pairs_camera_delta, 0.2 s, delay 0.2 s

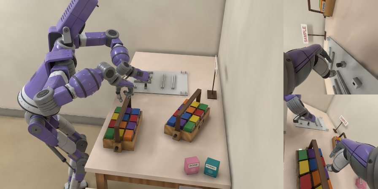R -86 19 1562, 0 85 53, 81 -31 50, 16, tips 14 25 124, 15 69 125, 6 43 74, -10 40 66. L 25 -89 2024, 21 20 96, -96 -15 25, 18, tips 15 -24 124, 15 -70 125, 6 -44 74, -10 -40 66. Base. Camera 1064, 0 -85 -53

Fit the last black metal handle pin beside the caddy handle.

R: rotation rx=+0.1 ry=+0.0 rz=+0.0 thumb thumb_x=+0 thumb_y=+0 thumb_z=+0 index index_x=-1 index_y=+0 index_z=+0 middle middle_x=+0 middle_y=+0 middle_z=+0 ring ring_x=+0 ring_y=+0 ring_z=-1 | L: position x=+0 y=+17 z=+11 rotation rx=+0.5 ry=+0.0 rz=+0.0 grip=-6 thumb thumb_x=+1 thumb_y=-4 thumb_z=+0 index index_x=+0 index_y=+4 index_z=+0 middle middle_x=+0 middle_y=+0 middle_z=+0 ring ring_x=+0 ring_y=+0 ring_z=+0 | base forward=+0 left=+0 turn_left=+0.0
